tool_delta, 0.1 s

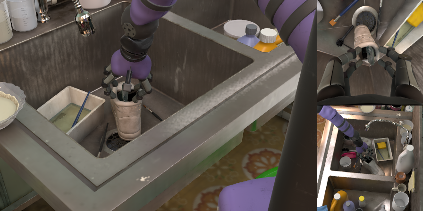R -80 652 901, -18 93 32, -98 -19 1, 40, tips 18 -28 147, 18 28 147, -18 28 147, -18 -28 147. Camera 796, 0 61 79, 100 0 0

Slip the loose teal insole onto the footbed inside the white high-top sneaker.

R500500500500500500490t500505500i500495500m500495500r500505500
